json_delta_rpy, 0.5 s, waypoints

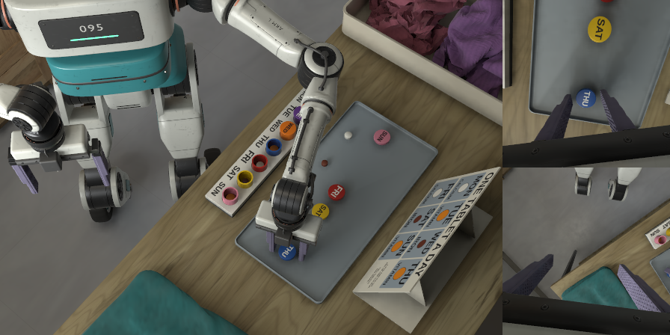R 465 -57 282, 0 0 -100, 0 100 0, 128. L 549 360 25, 0 0 -100, 43 90 0, 56. Base. Camera 1179 257 1562, -48 3 -88, 11 99 -3

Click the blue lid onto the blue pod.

{"right": {"position": {"x": -0.1, "y": 0.0, "z": 0.1}}, "left": {"position": {"x": 0.0, "y": -0.1, "z": 0.3}, "rotation": {"roll": 0.3, "pitch": -0.3, "yaw": -0.1}, "grip": 0.13}, "base": {"forward": -0.1, "left": 0.0, "turn_left": 0.0}}
